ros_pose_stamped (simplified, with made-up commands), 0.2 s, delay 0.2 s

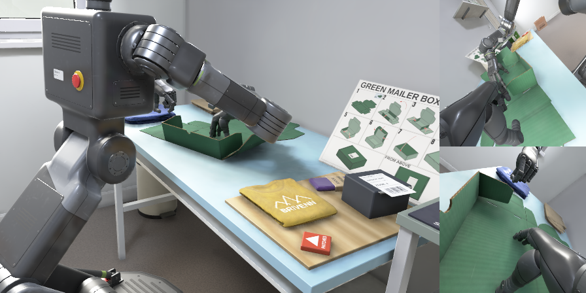R 471 -13 773, 2 2 -100, 30 95 3, 96, tips 15 -15 122, 21 106 124, 4 110 123, -13 107 122, -28 104 102. L 417 237 829, 2 -21 -98, -5 98 -21, 28, tips 16 -17 106, 16 -76 107, 6 -44 74, -10 -41 66, -21 -39 60. Base. Camera -557 -943 1253, 70 63 -34, 68 -73 4
right_pose: {position: {x: 0.4715, y: -0.0134, z: 0.7731}, orientation: {x: 0.152, y: 0.988, z: 0.011, w: 0.009}}
right_gripper: {position: 0.0960}
right_thumb: {thumb_x: 0.0150, thumb_y: -0.0150, thumb_z: 0.1220}
right_index: {index_x: 0.0212, index_y: 0.1060, index_z: 0.1239}
right_middle: {middle_x: 0.0040, middle_y: 0.1104, middle_z: 0.1232}
right_ring: {ring_x: -0.0126, ring_y: 0.1066, ring_z: 0.1216}
right_little: {little_x: -0.0277, little_y: 0.1044, little_z: 0.1021}
left_pose: {position: {x: 0.4174, y: 0.2367, z: 0.8286}, orientation: {x: -0.024, y: 0.994, z: -0.106, w: 0.005}}
left_gripper: {position: 0.0276}
left_thumb: {thumb_x: 0.0163, thumb_y: -0.0173, thumb_z: 0.1064}
left_index: {index_x: 0.0162, index_y: -0.0760, index_z: 0.1074}
left_middle: {middle_x: 0.0060, middle_y: -0.0438, middle_z: 0.0744}
left_ring: {ring_x: -0.0097, ring_y: -0.0406, ring_z: 0.0665}
left_little: {little_x: -0.0208, little_y: -0.0394, little_z: 0.0598}
base: {forward: 0.0000, left: 0.0000, turn_left: 0.000}

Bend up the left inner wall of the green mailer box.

right_pose: {position: {x: 0.4671, y: -0.0184, z: 0.7548}, orientation: {x: 0.148, y: 0.989, z: -0.006, w: 0.000}}
right_gripper: {position: 0.0752}
right_thumb: {thumb_x: 0.0139, thumb_y: 0.0049, thumb_z: 0.1264}
right_index: {index_x: 0.0212, index_y: 0.1064, index_z: 0.1244}
right_middle: {middle_x: 0.0061, middle_y: 0.0834, middle_z: 0.1270}
right_ring: {ring_x: -0.0125, ring_y: 0.1072, ring_z: 0.1218}
right_little: {little_x: -0.0275, little_y: 0.1038, little_z: 0.1023}
left_pose: {position: {x: 0.4215, y: 0.2876, z: 0.7695}, orientation: {x: -0.024, y: 0.999, z: -0.047, w: 0.003}}
left_gripper: {position: 0.0271}
left_thumb: {thumb_x: 0.0163, thumb_y: -0.0169, thumb_z: 0.1062}
left_index: {index_x: 0.0157, index_y: -0.0760, index_z: 0.1081}
left_middle: {middle_x: 0.0060, middle_y: -0.0437, middle_z: 0.0737}
left_ring: {ring_x: -0.0098, ring_y: -0.0407, ring_z: 0.0666}
left_little: {little_x: -0.0205, little_y: -0.0394, little_z: 0.0598}
base: {forward: 0.0000, left: -0.0001, turn_left: 0.000}
